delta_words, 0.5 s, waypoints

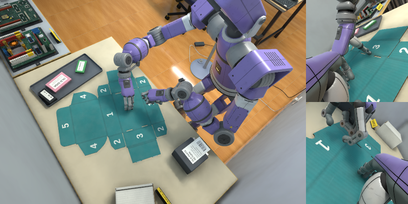R -38 946 544, -9 99 -6, 32 -3 -95, 96, tips 15 -12 123, 21 106 124, 4 107 125, -13 107 122. L 85 914 518, -18 98 2, 98 18 -13, 27, tips 14 -19 106, 16 -77 107, 6 -44 74, -10 -40 66. Base. Camera 960, 9 87 49, 99 -10 0

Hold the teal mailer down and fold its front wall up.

R right 3 down 18 away 3 ccw 1 tipright 1 close 7t502516504i500500500m502492503r500500500 L right 16 down 9 away 5 cw 1 open 2t502502501i500500500m500501501r499500500 B500500500
